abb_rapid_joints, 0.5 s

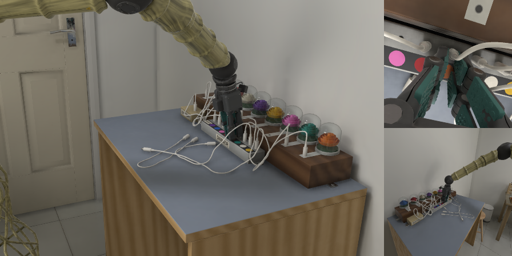R joints 100 22 51 79 -81 -48 42, 907 -97 57, 21 5 -98, 21 -98 0, 11. Torso joints 716. Base. Camera 458 -1413 591, 22 91 -35, 97 -22 1
MoveAbsJ [100.2,22.2,50.5,78.9,-80.8,-48.0,41.6], vmax, fine, tool0;
g_MoveTo 11.0;
Set_torso [715.6];
Set_base [0.0,0.0,0.0];

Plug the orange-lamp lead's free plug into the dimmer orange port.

MoveAbsJ [100.4,21.9,50.9,78.1,-78.1,-50.3,39.6], vmax, fine, tool0;
g_MoveTo 0.0;
Set_base [0.1,0.0,0.0];
